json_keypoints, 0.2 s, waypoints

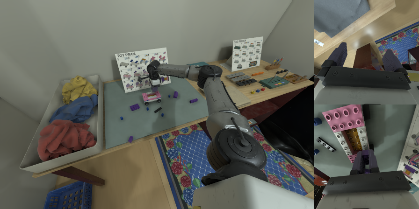R 436 -648 93, 0 0 -100, 63 -78 0, 14. L 366 446 307, 0 0 -100, 0 -100 0, 94. Head -69 47. Camera 189 -74 593, 25 -63 -73, -93 -36 0
{"right": {"points": [435.6, -648.2, 212.8, 425.0, -635.0, 92.8, 446.7, -661.7, 92.9]}, "left": {"points": [365.8, 446.0, 426.9, 365.8, 388.9, 306.9, 365.8, 502.9, 306.9]}, "head": [-1.198, 0.821]}

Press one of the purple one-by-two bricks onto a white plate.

{"right": {"points": [435.7, -648.0, 212.6, 427.1, -637.4, 92.6, 444.7, -659.0, 92.6]}, "left": {"points": [365.7, 445.9, 426.8, 365.8, 388.9, 306.9, 365.7, 502.9, 306.8]}}
